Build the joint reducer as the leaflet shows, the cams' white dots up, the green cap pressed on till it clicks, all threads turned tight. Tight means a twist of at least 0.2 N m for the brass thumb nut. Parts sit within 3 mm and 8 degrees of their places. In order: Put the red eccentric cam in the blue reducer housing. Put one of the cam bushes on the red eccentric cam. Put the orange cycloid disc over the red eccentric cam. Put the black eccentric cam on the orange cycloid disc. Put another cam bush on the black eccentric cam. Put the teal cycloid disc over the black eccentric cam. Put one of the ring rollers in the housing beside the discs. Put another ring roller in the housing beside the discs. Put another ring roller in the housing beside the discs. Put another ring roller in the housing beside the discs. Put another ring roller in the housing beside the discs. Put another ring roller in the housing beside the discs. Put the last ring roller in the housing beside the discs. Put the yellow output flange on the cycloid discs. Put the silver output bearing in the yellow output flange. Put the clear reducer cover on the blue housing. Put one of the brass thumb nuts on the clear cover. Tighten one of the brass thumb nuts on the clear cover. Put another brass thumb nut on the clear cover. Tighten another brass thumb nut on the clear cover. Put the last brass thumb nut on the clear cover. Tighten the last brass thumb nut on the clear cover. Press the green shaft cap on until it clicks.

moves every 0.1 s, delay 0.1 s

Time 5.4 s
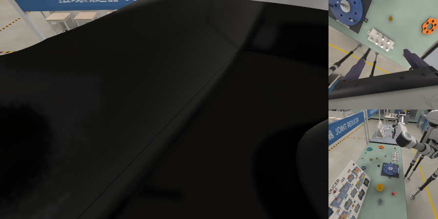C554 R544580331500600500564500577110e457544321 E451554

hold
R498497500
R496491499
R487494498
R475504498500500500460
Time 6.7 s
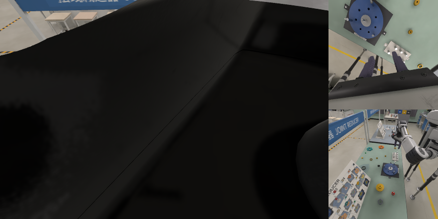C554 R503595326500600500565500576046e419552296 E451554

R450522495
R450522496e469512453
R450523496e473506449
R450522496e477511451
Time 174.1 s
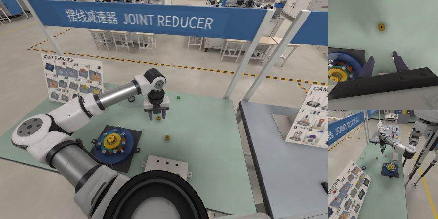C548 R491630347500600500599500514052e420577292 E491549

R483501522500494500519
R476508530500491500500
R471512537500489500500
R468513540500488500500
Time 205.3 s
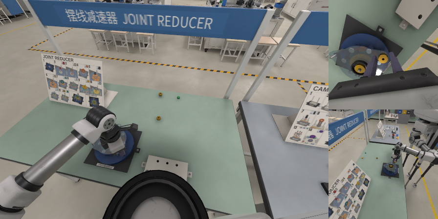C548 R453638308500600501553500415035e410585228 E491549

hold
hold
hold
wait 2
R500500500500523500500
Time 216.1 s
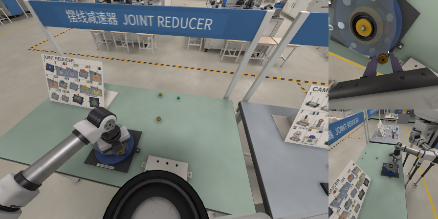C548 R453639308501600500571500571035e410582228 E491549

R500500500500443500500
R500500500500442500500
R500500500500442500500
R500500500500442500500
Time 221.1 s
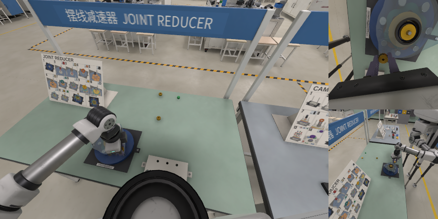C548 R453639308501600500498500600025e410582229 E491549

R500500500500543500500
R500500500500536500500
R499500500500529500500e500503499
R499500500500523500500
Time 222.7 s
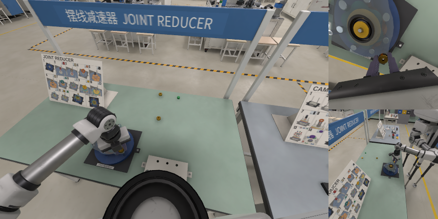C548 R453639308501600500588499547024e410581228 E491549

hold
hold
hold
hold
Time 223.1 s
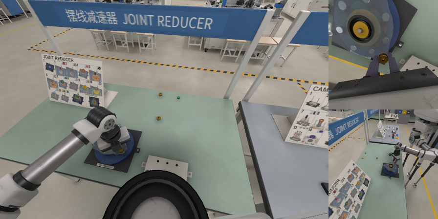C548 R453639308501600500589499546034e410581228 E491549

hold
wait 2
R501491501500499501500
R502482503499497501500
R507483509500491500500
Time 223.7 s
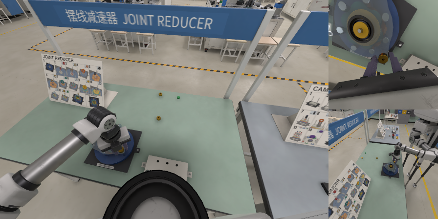C548 R453637308500600500588500547034e410579230 E491549

R512490517500485500509
R519497527500477500500
R524502534500470500500
R527507537500466500500e499502555
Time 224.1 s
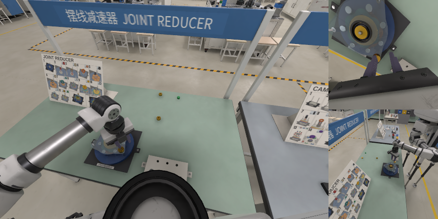C548 R459633317500600499573500568040e408576246 E491549

R527510538501466500500e503505554
R527512538501466500500e506506552
R527513538501466500500e509507551
R527512538501466500500
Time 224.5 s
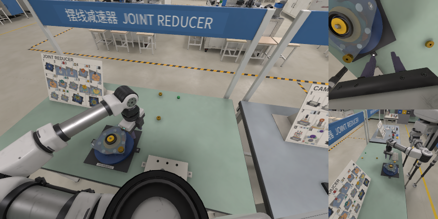C548 R470637333500600499532501595043e411578269 E491549

R527512537501466500500
R527512537501466499500
R527512538501466499500
R527513538501466500500
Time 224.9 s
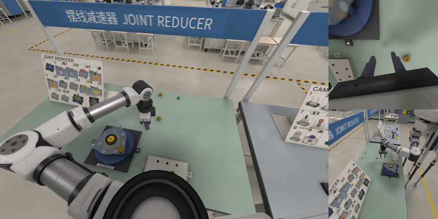C548 R481643348500600499483501599043e418581288 E491549

R526513536501467500500
R521513528501473500500
R514513520501481500500
R506508510
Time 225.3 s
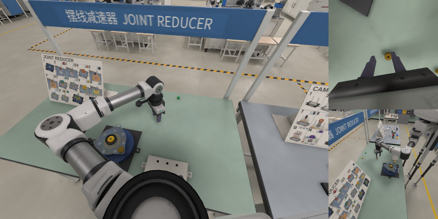C548 R490648361500600500446500584043e425584299 E491549

R502503503500497500500
hold
hold
R500500500
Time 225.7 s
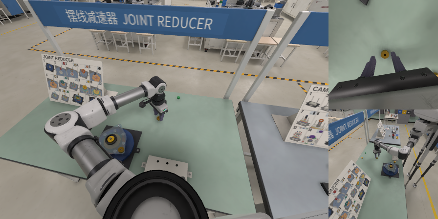C548 R492650364500600500439500579043e427585302 E491549

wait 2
R500506503
R500513505
R500515504e501513500
R499513501501500499500e500512498
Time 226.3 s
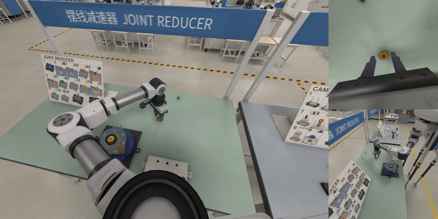C548 R492654365500600500439500579043e427588303 E491549

R499508500
R500503500500500500500
hold
R500500500500500500460
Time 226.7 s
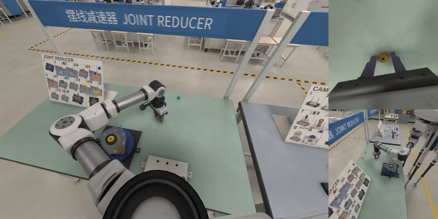C548 R492656365501600500439500579043e427589302 E491549

R500500500500500500460
R500499500500500500460
hold
R500500500500500500464
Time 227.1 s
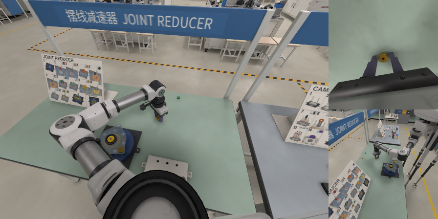C548 R492656365501600500439500579025e427589302 E491549

hold
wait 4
R496492498500496500500
R492485494500491500500
R483482489500481500500
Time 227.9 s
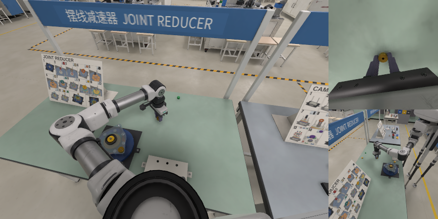C548 R491654364501600500436500577025e426588301 E491549

R476483484500472500500
R471485481500468500500
R470486480500466500500
R470485480500466500500
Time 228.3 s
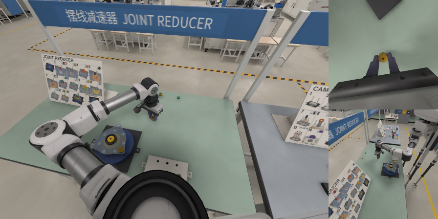C548 R481647357500600501411500546025e418585289 E491549

R470485479500466500500
R469485479499466500500e485497466
R469485480499465500500
R470486480500465500500
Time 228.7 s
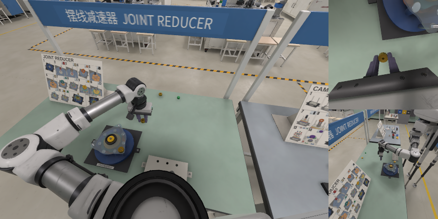C548 R470641350500600501400500504025e414583279 E491549

R470486480500466500500
R470488479500466500500
R470490480500466500500
R470492480500466500500
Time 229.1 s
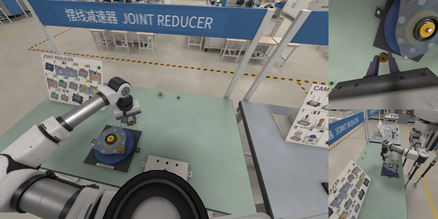C548 R456634340500600501414501449025e409579261 E491549

R470493480499465500500e496498469
R470493480499465500500e498500470
R470493480500466500500
R470495480500466500500
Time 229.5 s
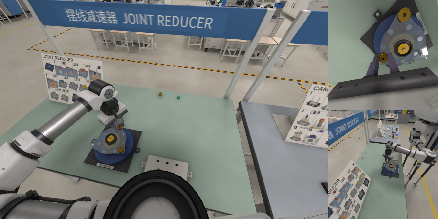C548 R445632333500600500444500417025e408579250 E491549

R470497480500466500500
R470499480500466500500
R470501480500466500500
R470502480500466500500
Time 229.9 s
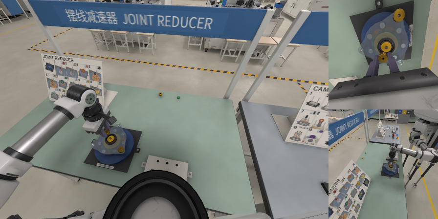C548 R430631323500600501497501400025e409578234 E491549

R471503481500467500500
R476506484500472500500
R482509488499480500500
R490507494499489501500e501505494
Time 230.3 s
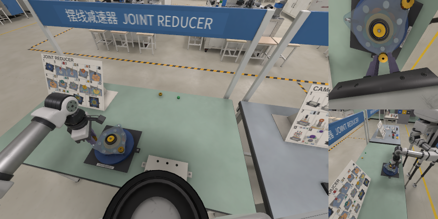C548 R420633316500600500541500409025e411579226 E491549

hold
hold
hold
hold
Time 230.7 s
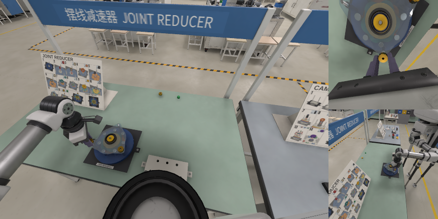C548 R418633315499600500546500411025e411579225 E491549

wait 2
R500501499500500499500
R500502499
R500504499500500499500
R500504500
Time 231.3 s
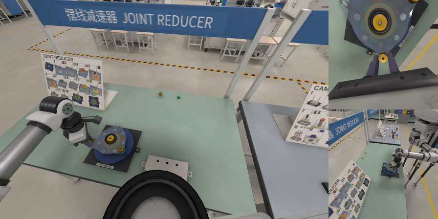C548 R418634314500600500546500411025e411580225 E491549

R500504500
R500504500
R500505500
R500504500
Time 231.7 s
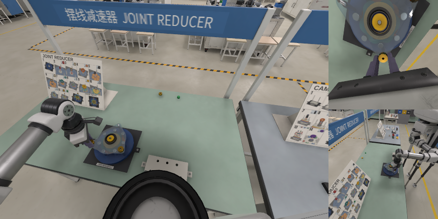C548 R418636314500600500546500411025e411581225 E491549

R501503500
hold
hold
R501502500500523499500
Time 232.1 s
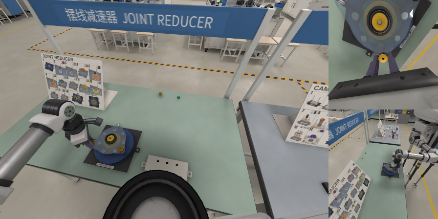C548 R418636315500600500546500411025e411581225 E491549

R501502500500546499500
R501502499500556500500
R501502499500557500500
R501502499500557499500
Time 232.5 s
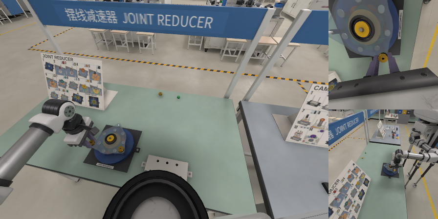C548 R418636315500600500476500403025e411580225 E491549

R501502499500558499500
R501502499500558500500
R501502498500557500500
R501502498500557500500
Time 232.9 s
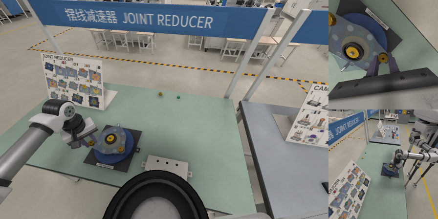C548 R418636315500600501412501452025e411579225 E491549

R500502498499557500500
R500502498499558500500
R500502498499558500500
R500502498499557500500
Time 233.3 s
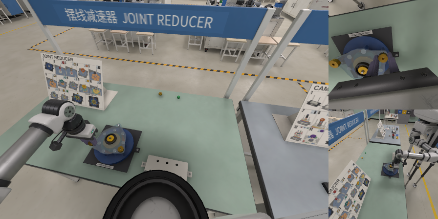C548 R418636315501600501405500532025e411579225 E491549

R500502498499557500500
R499502498499557500500
R499502498500557500500
R499502498500557500500
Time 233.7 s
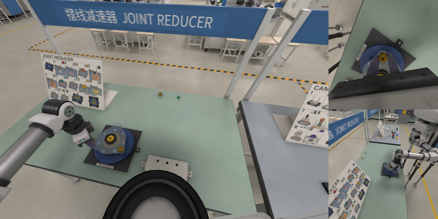C548 R418637315501600501458500591025e411578225 E491549

R499502498500557501500
R499502499500557501500
R499502499500558501500
R499502499500558500500
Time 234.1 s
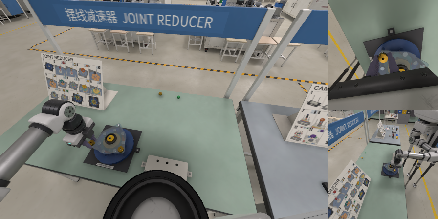C548 R418637315501600500539499592025e411578225 E491549

R499502499500557500500
R499502499500557501500
R499503500500554501510
R499503500500535500500
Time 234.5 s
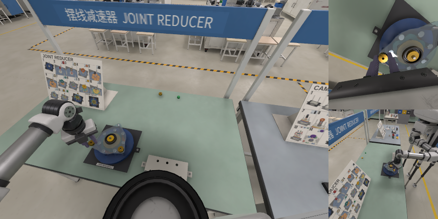C548 R418637314501600500590499544025e411578225 E491549

hold
hold
hold
hold
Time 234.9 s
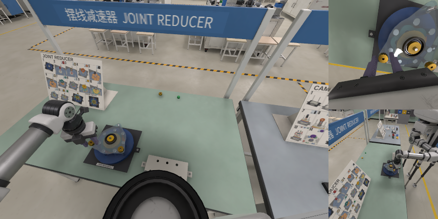C548 R418637314501600500597499525035e411578224 E491549

R500499500
hold
hold
hold
R500500500500477500500
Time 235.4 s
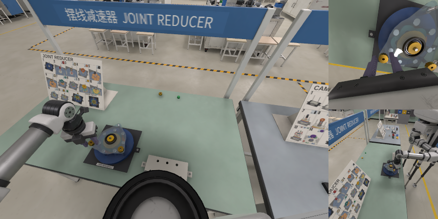C548 R418637314501600500597499525035e411578224 E491549

R500500500500454500500
R500500500500443500500
R500500500500443500500
R500500500500443500500
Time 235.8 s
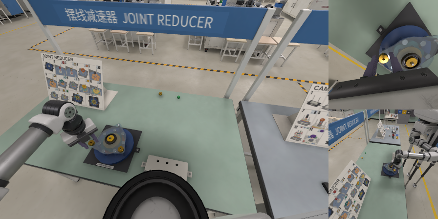C548 R418637314501600500555500584035e411576224 E491549

R500500500500442500500
R500500500500442500500
R500500500500443500500
R500500500500443500500
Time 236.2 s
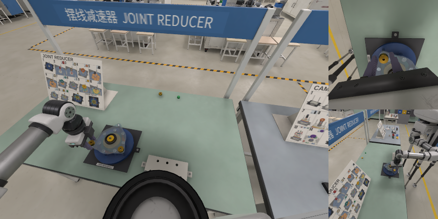C548 R418637314500600500485500599035e411575224 E491549

R500500500500442500500
R500500500500442499500
R500500500500442499500
R500500500500443500500
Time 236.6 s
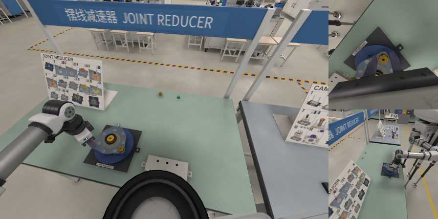C548 R418637314501600500411501546035e411573225 E491549

R500500500500443500500
R500500500500443500500
R500500500500442500500
R500500500500442500500
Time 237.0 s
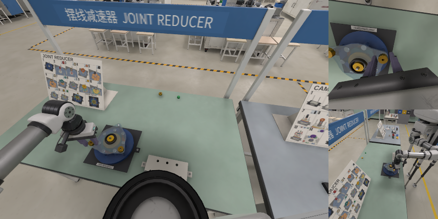C548 R418637314501600500406501465035e411571225 E491549

R500500500500442500500
R500500500500443500500
R500500500499443500500
R500500500499442500500
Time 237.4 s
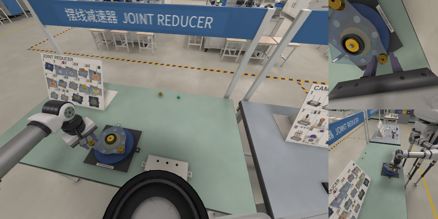C548 R418637314501600500463500407035e411568225 E491549

R500500500500442500500
R500500500500443500500
R500500500500443500500
R500500500500442500500
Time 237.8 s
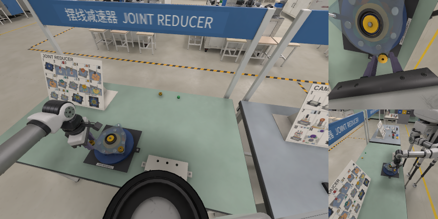C548 R418637314501600500544500410035e412565225 E491549

R500500500500446500500
R500500500500466500500e496554497
R500500500500487500500e496576497
hold
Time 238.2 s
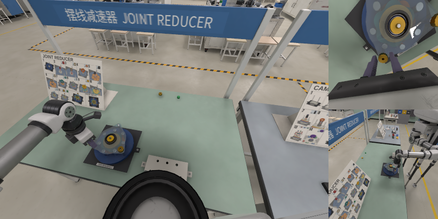C548 R418638314501600500583499444035e411581224 E491549

R500500500499500500465
hold
hold
hold
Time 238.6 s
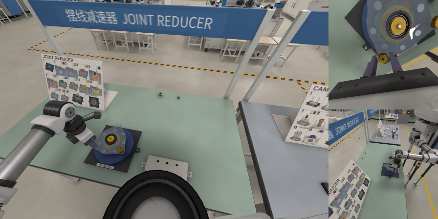C548 R418638314501600500583499444035e411583225 E491549

hold
hold
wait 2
R500500500501523500500
R500500500501546500500
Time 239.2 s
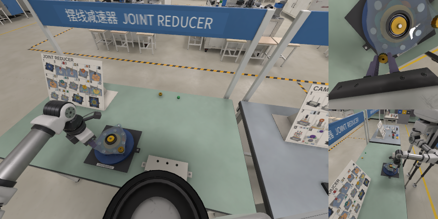C548 R418638314501600500581499442024e411583225 E491549

R500500499500557500500
R500500499500558500500
R500500499501558500500
R500500499501557500500
